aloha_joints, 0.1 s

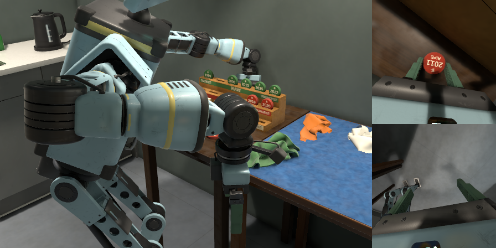R joints 62 105 -42 120 -81 80 -161, 336 -507 957, 0 0 -100, 0 -100 0, 110. L joints 99 50 -99 29 117 -83 42, 520 568 775, -12 -28 -95, -93 38 0, 53. Torso joints 413. Base. Camera 261 -1139 1442, -2 91 -42, 100 1 -4
[1.725, 0.872, -1.720, 0.506, 2.036, -1.449, 0.736, 0.48, 1.080, 1.838, -0.728, 2.086, -1.422, 1.394, -2.808, 1.00, 0.413, 0.000, 0.000, 0.000]

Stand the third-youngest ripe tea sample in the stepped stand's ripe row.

[1.751, 0.890, -1.761, 0.542, 2.059, -1.441, 0.751, 0.39, 1.083, 1.840, -0.726, 2.087, -1.419, 1.395, -2.808, 1.00, 0.412, 0.000, 0.000, 0.000]
